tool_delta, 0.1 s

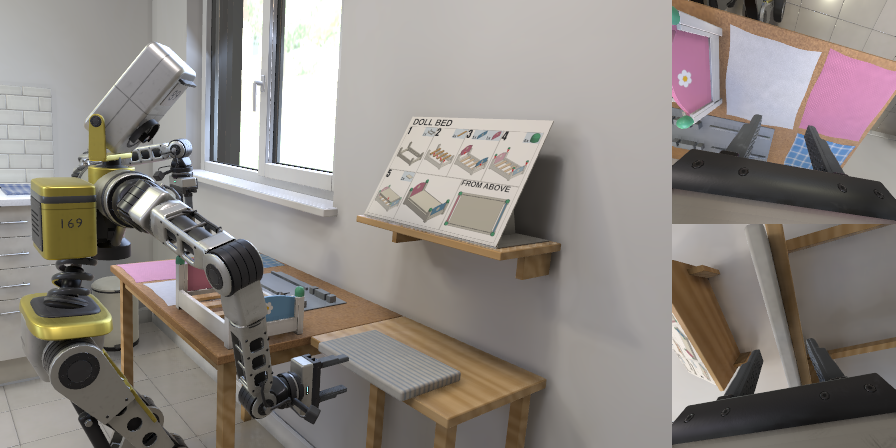R 41 537 1128, 80 0 60, 0 100 0, 62. L -471 306 1746, 7 100 5, -61 0 80, 60. Base. Camera 547, 1 18 98, 100 -6 0

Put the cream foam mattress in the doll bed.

R501500523500500500495 B500500500
